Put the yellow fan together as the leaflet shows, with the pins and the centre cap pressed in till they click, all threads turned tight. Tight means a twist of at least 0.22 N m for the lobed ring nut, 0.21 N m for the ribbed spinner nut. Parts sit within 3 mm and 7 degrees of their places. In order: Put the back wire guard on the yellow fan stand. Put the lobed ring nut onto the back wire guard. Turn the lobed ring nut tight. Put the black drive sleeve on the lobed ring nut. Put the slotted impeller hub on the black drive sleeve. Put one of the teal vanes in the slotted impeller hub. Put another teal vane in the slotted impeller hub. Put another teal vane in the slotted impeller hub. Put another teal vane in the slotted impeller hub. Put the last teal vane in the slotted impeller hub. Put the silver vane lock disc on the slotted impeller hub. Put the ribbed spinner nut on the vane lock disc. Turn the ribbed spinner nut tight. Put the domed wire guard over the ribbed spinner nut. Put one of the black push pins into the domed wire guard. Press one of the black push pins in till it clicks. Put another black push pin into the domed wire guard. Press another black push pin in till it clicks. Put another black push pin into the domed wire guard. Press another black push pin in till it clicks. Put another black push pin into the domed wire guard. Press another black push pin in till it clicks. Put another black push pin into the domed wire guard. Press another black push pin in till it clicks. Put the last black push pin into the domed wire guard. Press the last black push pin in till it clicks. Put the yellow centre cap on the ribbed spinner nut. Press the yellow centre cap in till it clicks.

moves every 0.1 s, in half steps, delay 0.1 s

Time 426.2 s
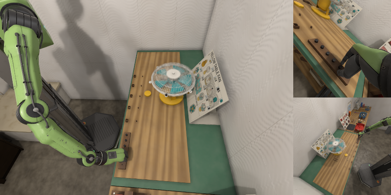C552 R453715312512599504595488528011t515529624i515564625m506544574r490540566e387615326

Rt500499501
hold
Rt500503501i500497501
Rt500504500
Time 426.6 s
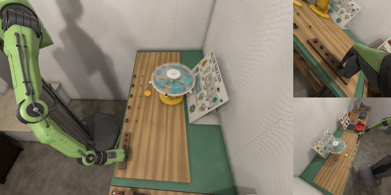C552 R453714312512599503596488526010t515529624i515564625m506544574r490540566e387615326

Rt500505500i500496500
Rt500506500i501493500
Ri501493500
Rt500507500i500499500
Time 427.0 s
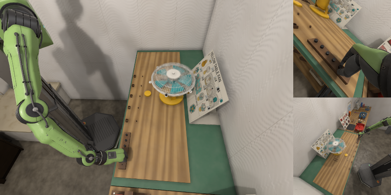C552 R453714312511599503596488526006t515531625i515561626m506544574r490540566e387614326

R501506502t500509499i500500499
Rt500510499
Rt500511498
Rt500509498i501494499
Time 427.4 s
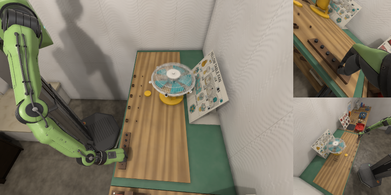C552 R452714312511599503596488527005t515533626i515561626m506544574r490540566e387614326

R505504503500498498500t501514496i502488497m500499498r500500498
R504498501500494498500t502518493i503482494m500500497r500500497
R502488500500490498500t502520492i503480492m500500497
R502476500500484500500t502516494i503483494m500500497r500500497
